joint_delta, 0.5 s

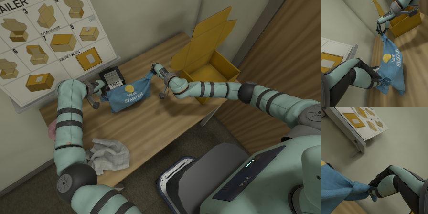R joints 41 27 -51 86 -13 -62 98, 623 -107 211, 68 0 -74, 74 0 68, 0, tips 10 31 105, 18 39 104, 4 42 105. L joints 68 38 -56 53 114 -68 -21, 626 162 240, 0 0 -100, -53 85 0, 0, tips 11 -34 105, 19 -42 106, 3 -40 106. Torso joints 356. Base. Camera 196 194 897, 32 -28 -91, -60 -80 3

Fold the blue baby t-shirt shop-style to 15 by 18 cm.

R461507489544532466492500t508541474i496475484m500487492 L447534483588493537475500t508459474i494529482m502514491
